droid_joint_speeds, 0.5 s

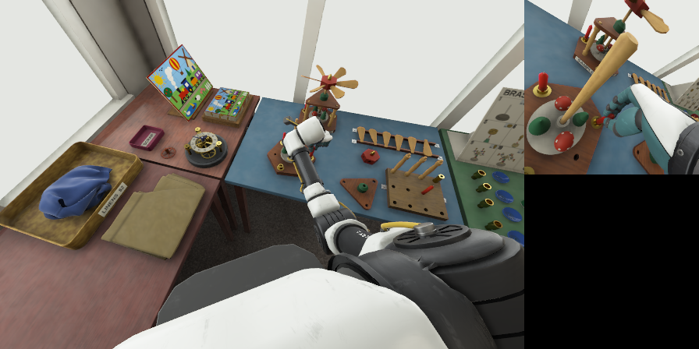R joints 20 12 78 -21 -76 57, 516 -408 90, 1 -3 -100, 54 -84 3, 2, tips 16 38 124, 24 52 125, 6 57 125, -10 43 56, -22 42 51. Torso joints 442. Base. Camera 59 -27 732, 52 -18 -83, -32 -95 0

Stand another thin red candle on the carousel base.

[-0.02, -0.01, -0.07, -0.02, 0.08, 0.04, 1.00, 0.000, 0.000, 0.000, 0.000, 0.000, 0.000, 0.000, 0.000, 0.000, 0.000, 0.000, 0.000, 0.000, 0.000, 0.000, 0.000, 0.000, 0.000, 0.000]
